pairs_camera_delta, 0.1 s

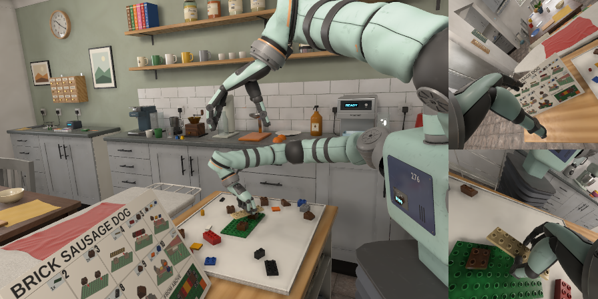R 84 223 1127, 17 89 42, 57 26 -78, 16, tips 14 19 90, 14 58 91, 5 38 54. L 29 -49 595, 6 97 22, 100 -5 -4, 81, tips 13 10 103, 18 -89 104, 3 -90 105. Base. Camera 1385, -6 -97 -22

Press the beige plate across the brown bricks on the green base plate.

R: position x=+1 y=+0 z=+12 rotation rx=+0.2 ry=-15.4 rz=-3.6 grip=-3 thumb thumb_x=+0 thumb_y=+2 thumb_z=-1 index index_x=+0 index_y=-4 index_z=-1 middle middle_x=+0 middle_y=+0 middle_z=+0 | L: position x=+0 y=+0 z=+0 rotation rx=+0.1 ry=+0.0 rz=+0.1 | base forward=+0 left=+0 turn_left=+0.0
